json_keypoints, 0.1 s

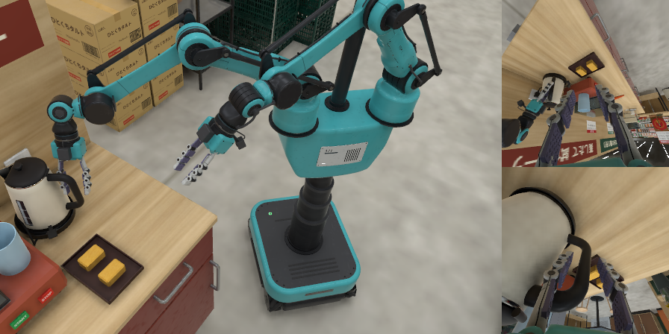R 147 -900 986, 35 -5 -94, 18 98 2, 50. L 305 -572 1182, 11 -63 -77, 94 31 -11, 41. Camera 1025 -594 1987, -65 18 -74, 20 98 6
{"right": {"points": [104.4, -894.5, 1098.2, 140.3, -934.7, 985.4, 152.8, -865.6, 986.6]}, "left": {"points": [291.2, -497.1, 1274.6, 333.9, -562.7, 1178.6, 276.0, -581.7, 1185.4]}}

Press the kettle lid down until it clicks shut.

{"right": {"points": [79.7, -887.4, 1155.8, 113.0, -928.3, 1042.4, 127.3, -859.6, 1043.5]}, "left": {"points": [290.9, -497.1, 1274.7, 333.7, -562.8, 1178.8, 275.8, -581.7, 1185.5]}}
